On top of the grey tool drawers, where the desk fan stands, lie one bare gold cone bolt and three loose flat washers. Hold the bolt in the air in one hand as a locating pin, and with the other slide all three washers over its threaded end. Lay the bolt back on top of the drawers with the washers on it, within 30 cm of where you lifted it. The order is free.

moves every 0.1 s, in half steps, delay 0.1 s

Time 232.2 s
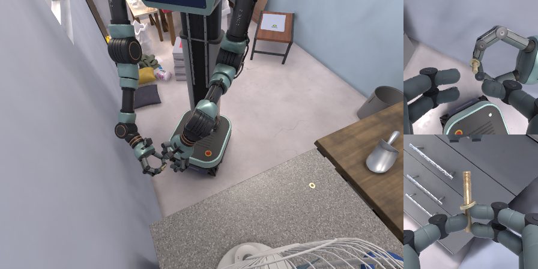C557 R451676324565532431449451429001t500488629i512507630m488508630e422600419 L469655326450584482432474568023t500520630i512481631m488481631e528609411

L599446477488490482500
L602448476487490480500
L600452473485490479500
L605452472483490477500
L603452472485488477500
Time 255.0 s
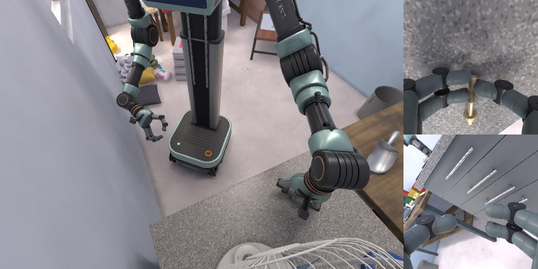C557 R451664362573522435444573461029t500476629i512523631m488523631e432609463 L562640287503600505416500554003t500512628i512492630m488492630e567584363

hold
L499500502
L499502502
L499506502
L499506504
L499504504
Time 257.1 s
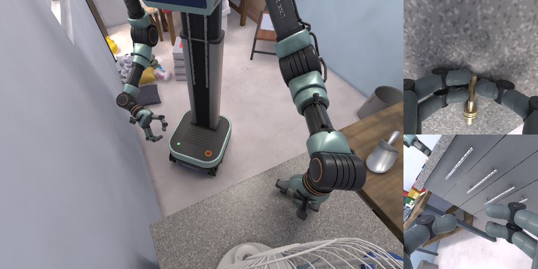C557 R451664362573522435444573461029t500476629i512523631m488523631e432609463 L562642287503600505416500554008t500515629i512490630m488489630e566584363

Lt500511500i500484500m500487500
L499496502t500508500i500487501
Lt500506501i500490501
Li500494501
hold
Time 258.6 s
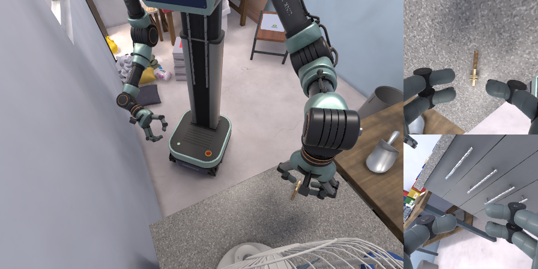C557 R451664362573522435444573461029t500476629i512523631m488523631e432609463 L561620290520596482421527555032t500525630i512476631m488476631e578583372

L494452521471506478500
L494452521471506476500
L492452521471506476500
L493460517476504481500
hold
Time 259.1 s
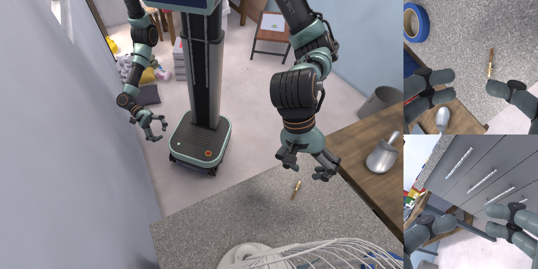C557 R451664362573522435444573461029t500476629i512523631m488523631e432609463 L560608294536583458432554549032t500525630i512476631m488476631e583584379

L499494504
hold
hold
hold
hold
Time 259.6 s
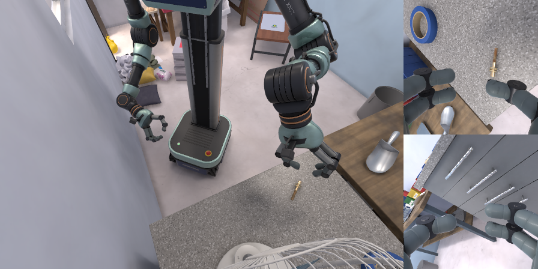C557 R451664361573522435444573461029t500476629i512523631m488523631e432609463 L560608294537583458432555548032t500525630i512476631m488476631e583584380

hold
hold
hold
hold
hold
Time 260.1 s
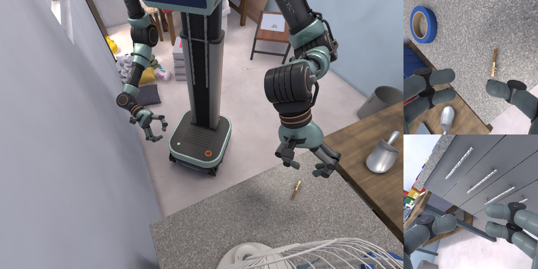C557 R451664362573522435444573461029t500476629i512523631m488523631e432609463 L560608294537583458432555548032t500525630i512476631m488476631e583584380

hold
hold
hold
hold
hold
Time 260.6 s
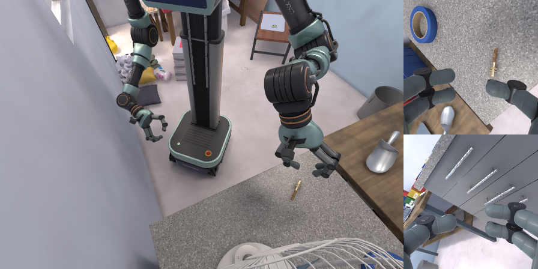C557 R451664362573522435444573461029t500476629i512523631m488523631e432609463 L560608294537583458432555548032t500525630i512476631m488476631e583584380

done
